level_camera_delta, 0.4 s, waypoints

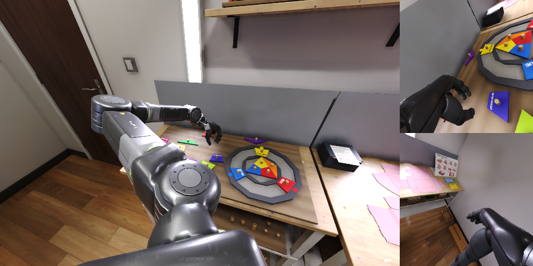R 366 30 -411, 0 100 0, 98 0 19, 96, tips 15 -12 123, 21 106 124, 4 106 125, -13 107 122, -28 104 102. L 45 502 605, 1 100 0, -85 1 -52, 27, tips 15 -26 125, 24 -68 126, 6 -68 126, -10 -41 66, -21 -39 60. Base. Head 79 36. Camera 582, -3 59 81, 100 5 0

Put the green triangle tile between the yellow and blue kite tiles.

R500500500 L372512568500498501499t500500500i500500500m500500500l500500500 B500500500
